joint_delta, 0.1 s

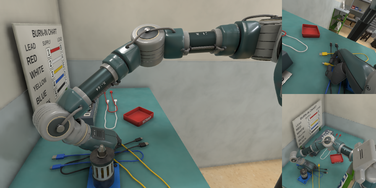R joints 86 15 -122 55 -67 103 38, 532 -177 817, 2 -35 -94, -100 -8 1, 0, tips 18 42 104, 18 62 106, 6 44 64, -10 42 57, -22 41 52. Torso joints 675. Base. Camera 498 245 1194, -17 -91 -39, -99 17 4

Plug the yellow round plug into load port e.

R497498500495499497499500t500504498i501493498m500501499r500502498l500500500 B500500500
